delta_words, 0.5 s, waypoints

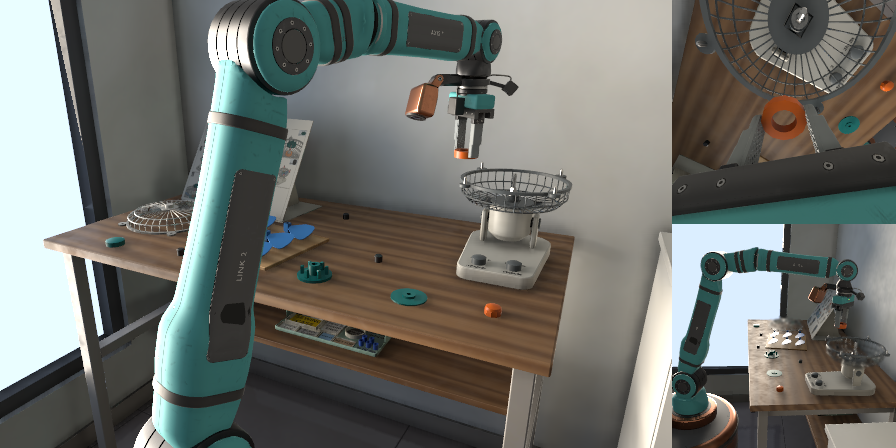R 287 197 1103, -1 100 0, 30 0 -95, 49. Base. Camera 441, 0 32 95, 100 0 0

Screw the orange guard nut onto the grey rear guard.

R right 110 down 16 near 14 cw 5 close 10 B500500500
